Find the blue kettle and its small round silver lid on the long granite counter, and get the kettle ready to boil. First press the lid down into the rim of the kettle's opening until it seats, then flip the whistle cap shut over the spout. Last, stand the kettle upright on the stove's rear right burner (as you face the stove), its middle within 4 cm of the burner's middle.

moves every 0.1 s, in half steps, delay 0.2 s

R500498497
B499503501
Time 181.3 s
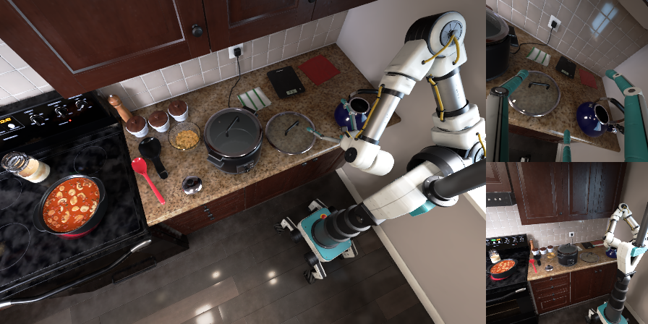C567 R584708383482551584596492525175t500404700i583548700m417548700e618608381

B496510504
B491519509
B487529514
B483539517
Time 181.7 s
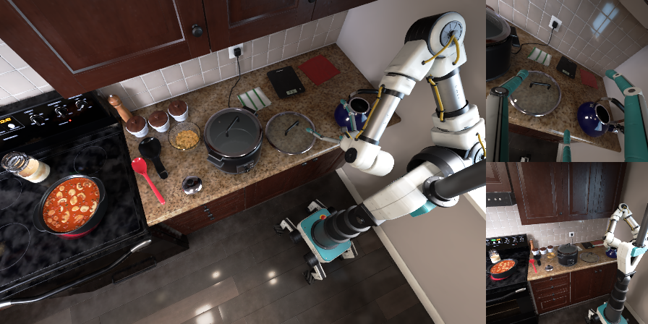C567 R582708380481551584596493526175t500404700i583548700m417548700e614608378

B480547520
B476552524
B474556526
B472559528
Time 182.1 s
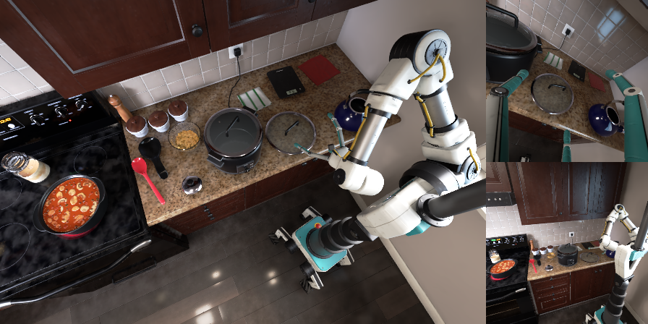C567 R564708359476551583594492532175t500404700i583548700m417548700e596609359

B472561529
R503498500 B471562529
B472561528
B473558526
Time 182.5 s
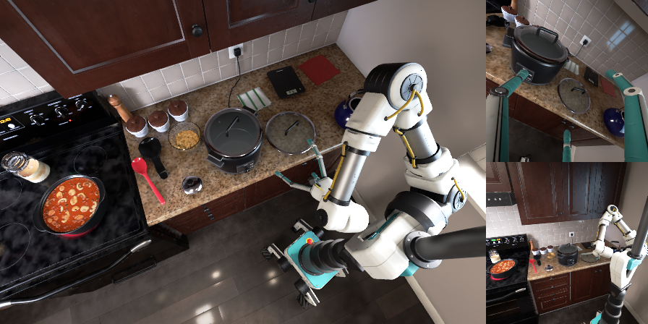C567 R543708330469551580591492540175t500404700i583548700m417548700e576608333

B476554524
B478548522
B482540519
B486532515
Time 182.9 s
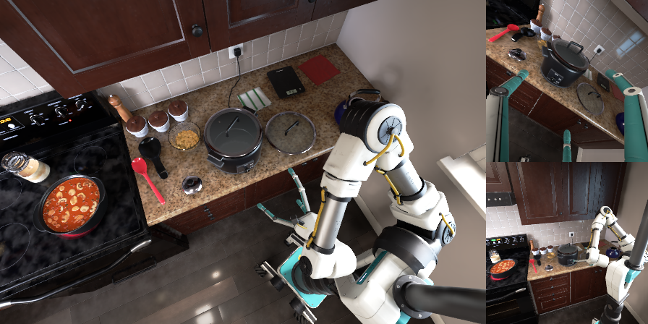C567 R526708302464551578588492546175t500404700i583548700m417548700e560608309

B490523510
B494513506
hold
hold
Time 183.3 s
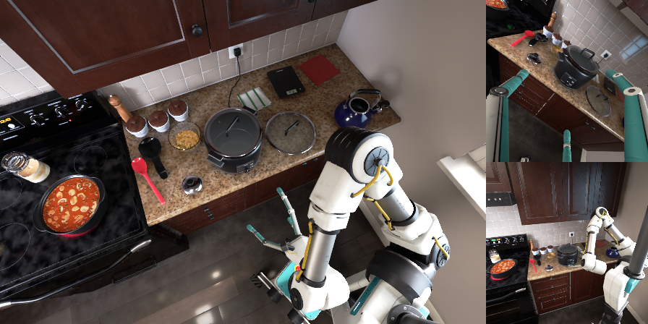C567 R519708289461551577587492549175t500404700i583548700m417548700e553608298

hold
hold
hold
hold
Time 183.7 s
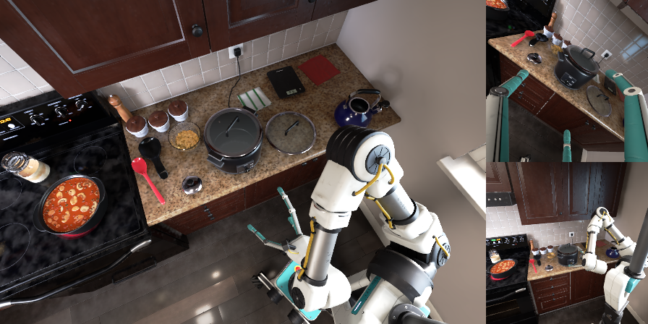C567 R520708291461551577587492549175t500404700i583548700m417548700e553608298

hold
hold
hold
hold
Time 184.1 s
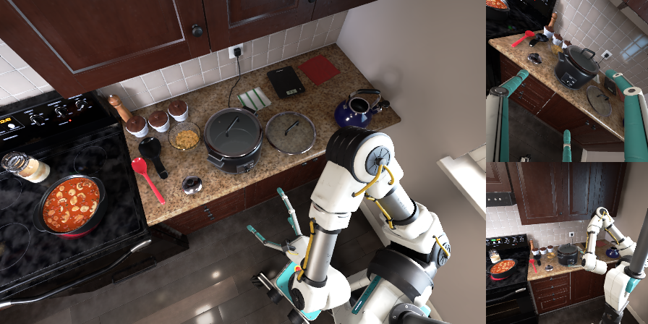C567 R520708290461551577587492549175t500404700i583548700m417548700e552608297

R490496497498502506500t500504500i496498500m504498500e505494497
R478494498494504511500t500510500i492495500m508495500e512484492
R463490498490508518500t500512500i490494500m510494500e517476486
R450488498487512525500t500511500i490495500m510495500e514484493
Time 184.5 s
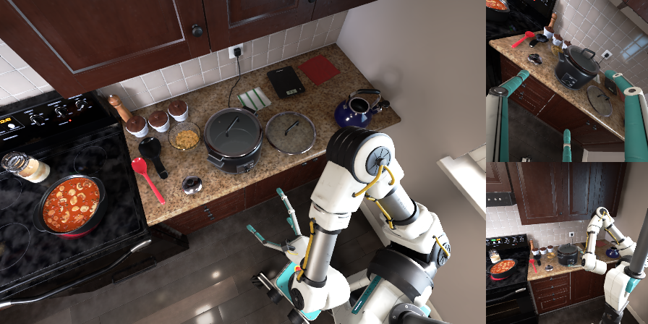C567 R518707290460551576587495549168t500409700i578545700m422545700e553607296

R439488499484514531500t500511500i490495500m510495500e507496504
R433490499482514534500t500511500i491495500m509495500
R431494502481514536500t500511500i491494500m509494500
R431498502481514536500t500511500i491494500m509494500
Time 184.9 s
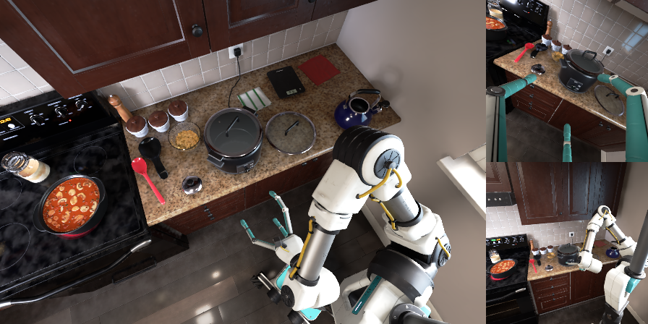C567 R508706290457550575590515541137t500425700i565538700m435538700e555606296

R431504505482514537500t500511500i491494500m509494500
R430510507482514537500t500511500i490495500m510495500
R430516509482514537500t500511500i490495500m510495500
R431522511482516537500t500511500i490494500m510494500
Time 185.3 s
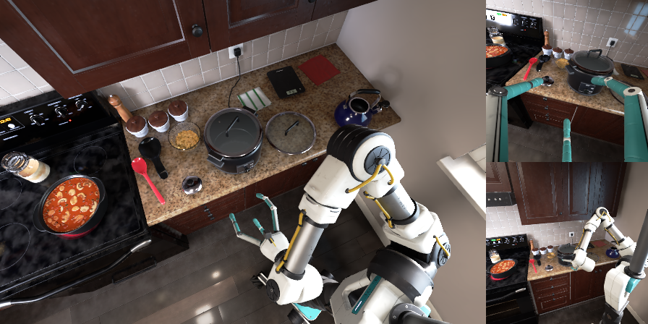C567 R495706292453549574587539529108t500440700i553530700m447530700e552610298

R433528512482514537500t500512500i490494500m510494500
R433534515481514536500t500512500i490494500m510494500e470542509
R435540519481514536500t500512500i490494500m510494500
R435546522481514536500t500512500i489494500m511494500e467564524
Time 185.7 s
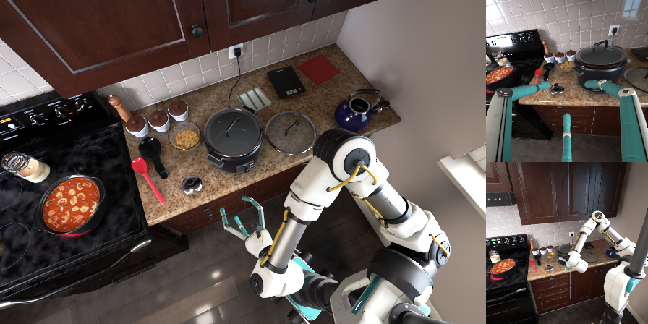C567 R482711295450546573578561515077t500456700i540523700m460523700e546617300

R435554522482514537500t500512500i489494500m511494500e463578529
R437560523482514537500t500513500i489494500m511494500e464580525
R439566527482514537500t500506500i490494500m510494500
R440570528482514537500t500504500i495497500m505497500
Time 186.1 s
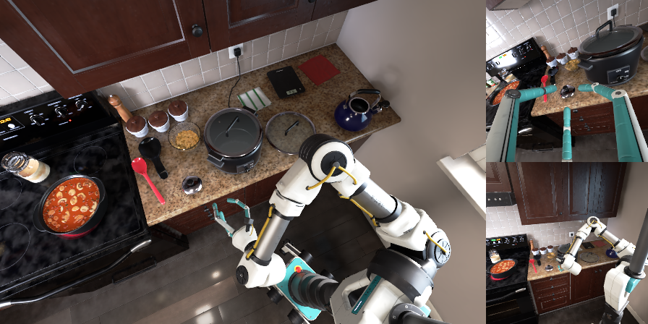C567 R470720300447543573563578500045t500473700i526515700m474515700e540629304

R442576530481514536500t500504499i497498499m503498499
R442582532481514536500t500502500i499499500m501499500
R442588535482514534500
R444592539483514533500e476596506
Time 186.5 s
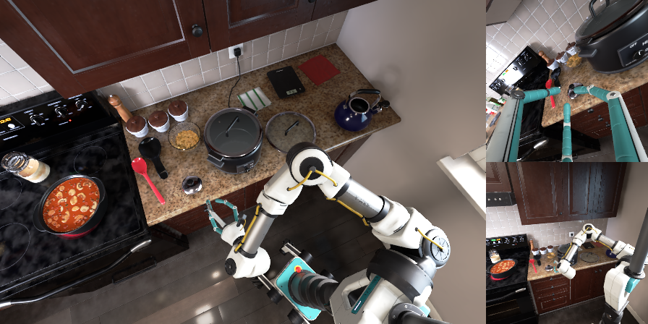C567 R459734306444539574543589485032t500478699i520511699m480511699e535644307

R450586539487510528500
R455578538491508521500
R462568536494504513500
R466562534495502509500
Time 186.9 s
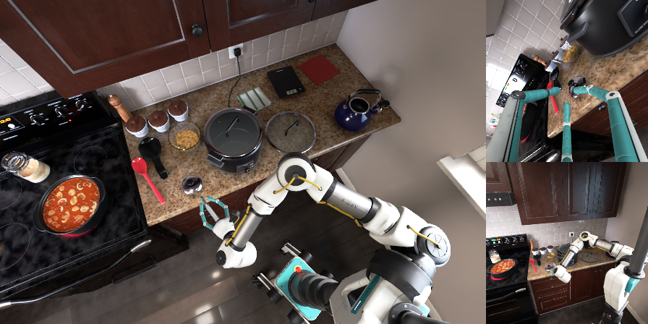C567 R450750313444535575525594475032t500477700i520511700m480511700e531661308

R471550528
R478536523
R487520513
hold
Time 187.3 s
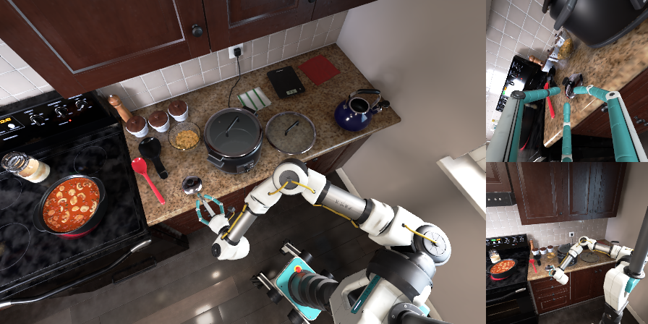C567 R444759319443534575521594473032t500477700i520511700m480511700e530670309

hold
hold
hold
hold
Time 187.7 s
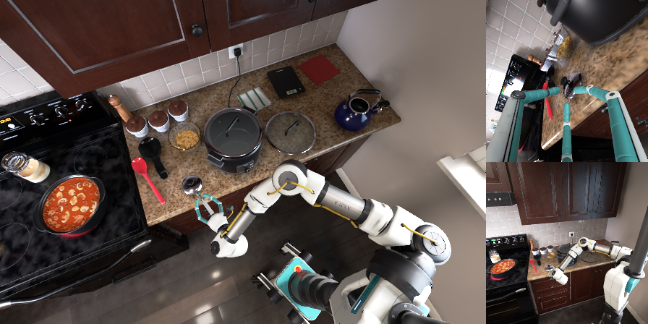C567 R443761320443534575521594473032t500477700i520511700m480511700e530671309

R501496496
hold
R501496496
R501496496
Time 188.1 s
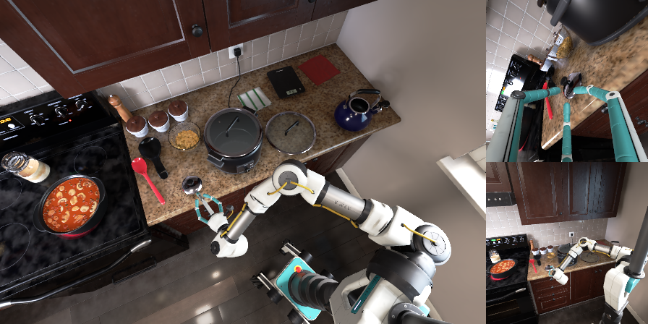C567 R444761320443534575521594473032t500477700i520511700m480511700e530671309

hold
hold
hold
R492502506
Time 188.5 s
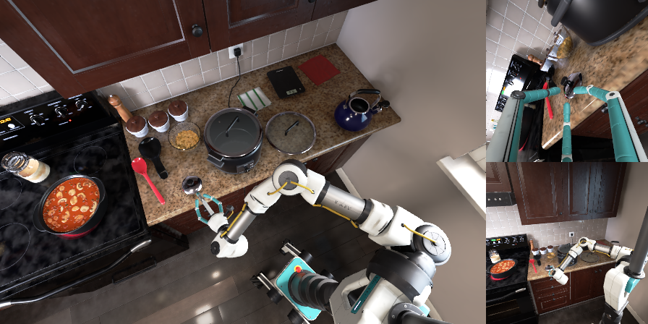C567 R444760320443534575521594473032t500477700i520511700m480511700e530670309

R485506518
R473512535
R466514544e500516500
R462516549
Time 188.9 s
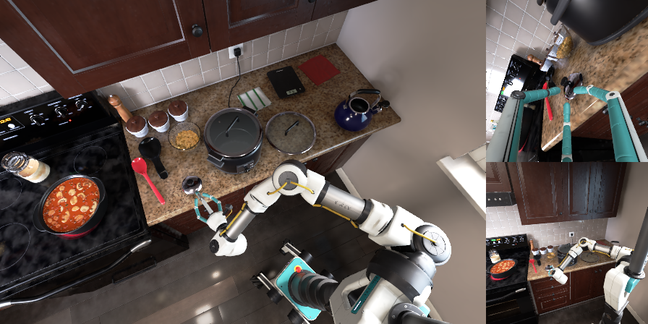C567 R441762323443534575521594473032t500477700i520511700m480511700e531672309

R463514547
R468512541
R472506537
R474504531
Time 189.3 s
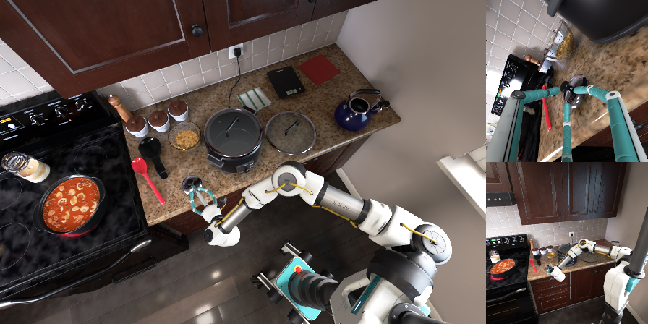C567 R435765332443534575521594473032t500477700i520511700m480511700e531675309

R477500528
R481502523
R487504515
R494504508
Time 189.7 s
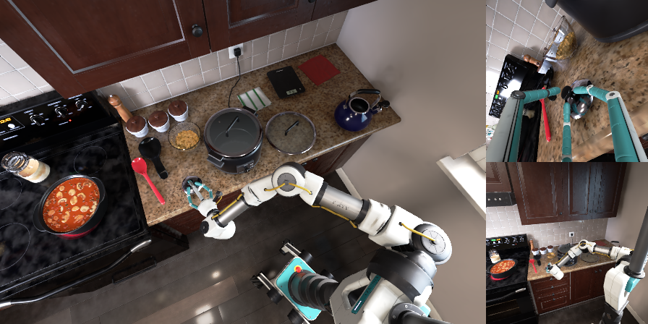C567 R430766338443534575521594473032t500477700i520511700m480511700e531678310

hold
hold
Rt500504500i497499500m503499500
R500498497t500506500i495498500m505498500
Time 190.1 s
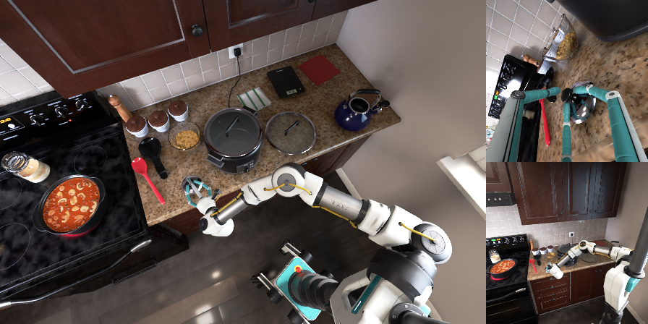C567 R430766339443534575521594473032t500477700i520510700m480510700e531679310

Rt500506500i495498500m505498500
Rt500506500i498500500m505498500
Rt500506500m501500500
Rt500506499m501500499
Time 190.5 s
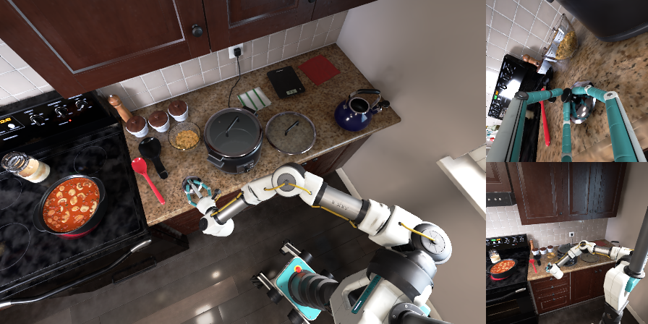C567 R430766339443534575521594473022t500485700i517509700m484509700e531679310

Rt500504498i492497497m507496497
Rt500508497i486492495m514491495
Rt500513495i481488493m519488493
Rt500514495i484490494
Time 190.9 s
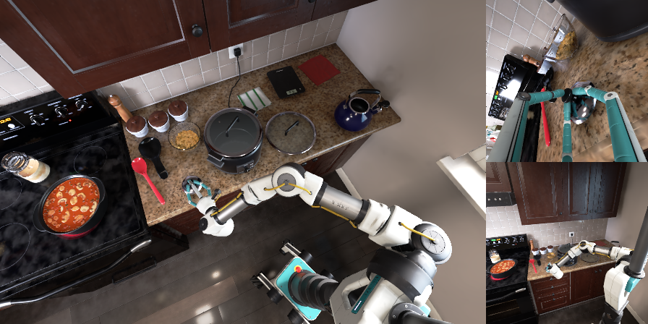C567 R429766339443534575521594473016t500487699i513509699m488509699e531679310

Rm514490494
hold
Ri486490494m514489494
hold
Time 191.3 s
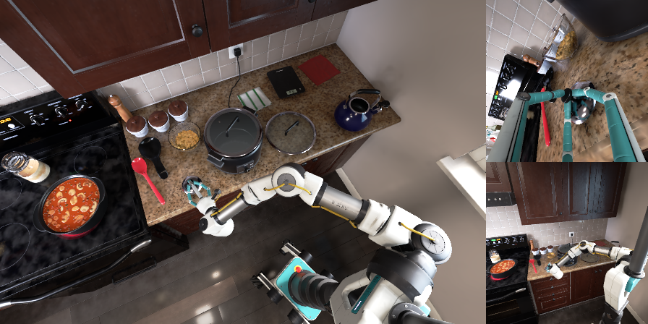C567 R430766339443534575521594473014t500488699i512508699m489508699e531679310

hold
R500480497
R500462497
R501438498
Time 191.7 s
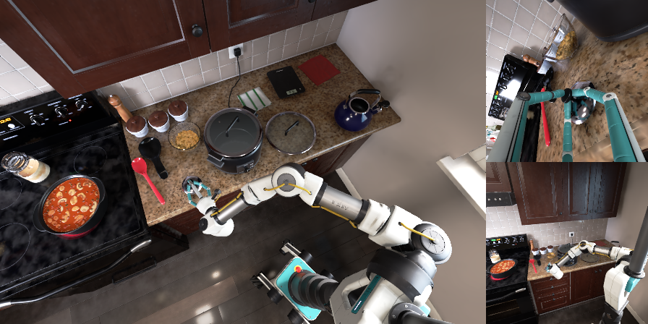C567 R429766339443534575521594473014t500488699i512508699m489508699e531678310

R506422499
R510402500502502501500e511426515
R514388501i486489494
R519380503503502503500
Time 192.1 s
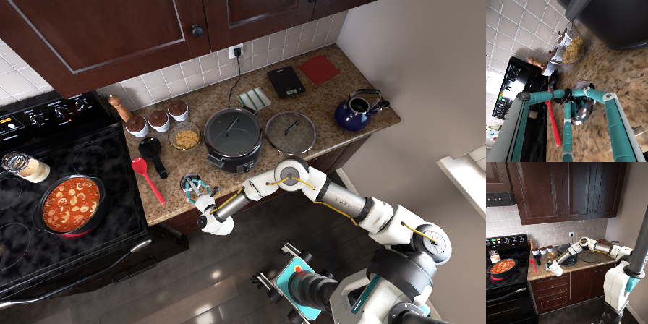C567 R430753339443534575521594473014t500488699i512508699m489508699e533668313

R520378504
R522376505503502503500e534414518
R522376505i486488494m513488494e534416512
R523376504503502503500e538418511
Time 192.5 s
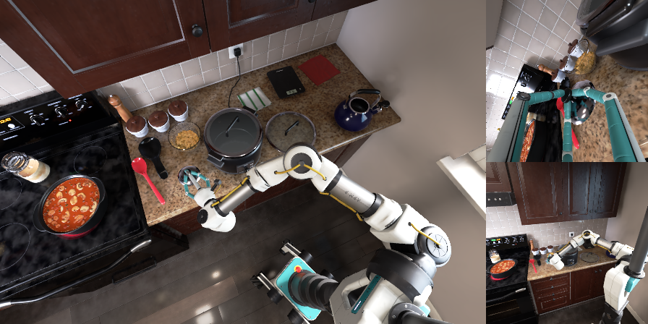C567 R434732341443532575519595474014t500488699i512508699m489508699e538652317

R525374505503502503500e542420512
R527376505503502503500e544426510
R527378505503502503500e548428508
R529386503503502503500e546436507
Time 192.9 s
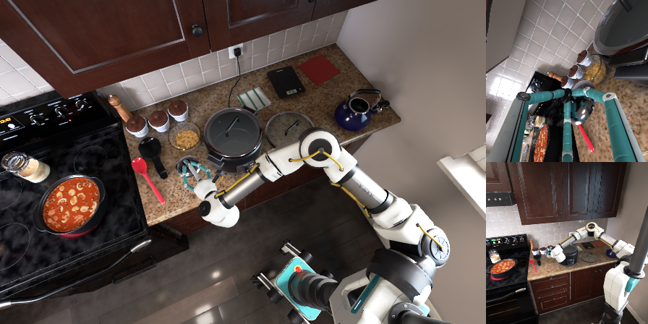C567 R438710342443530576518595475014t500488699i512508699m489508699e546637319

R527394505503502503500e545442506
R523418504504502501500
R517440501
R508468499
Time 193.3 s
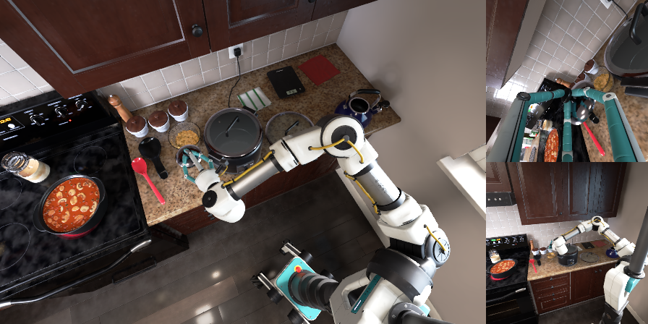C567 R443691343444528578516596477014t500488699i512508699m489508699e554625320

hold
hold
Ri487488494m513488494
R501496496
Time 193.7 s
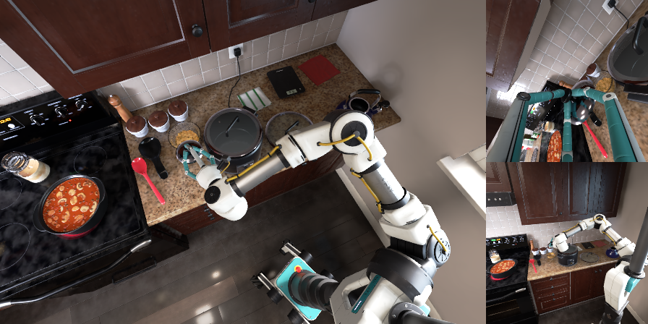C567 R444687344444528578516596477014t500488699i512508699m489508699e556624320

R501496496
hold
B499499497
B497494489
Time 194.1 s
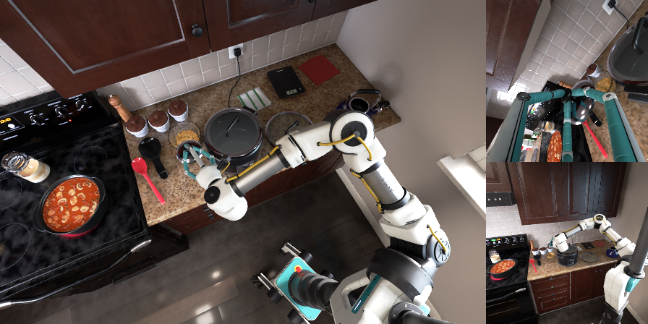C567 R444687344444528578516596477014t500488699i512508699m489508699e556623320

B493486477
B489477464
B485470452
B482464443
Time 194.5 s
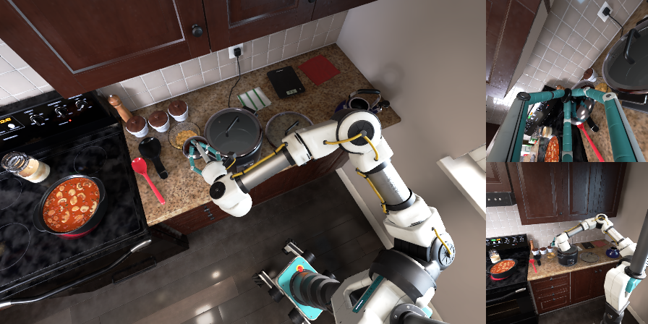C567 R456687352449528582515596477014t500488699i512508699m489507699e568623323

Rt500513495i488487494m512487494 B479460435
B476457428
B475456424
B474455422
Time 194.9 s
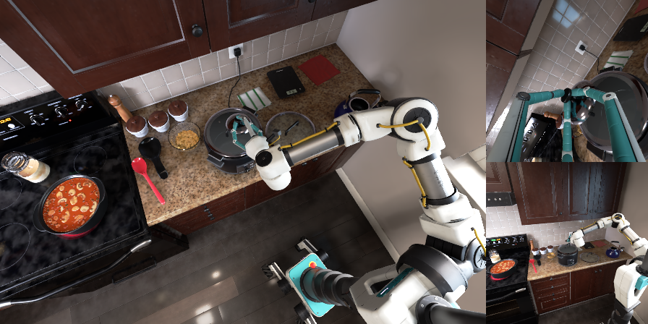C567 R504687380465528590510596474014t500487699i512507698m489507698e607623329

B474455422
B475456424
B477458429
B479461436
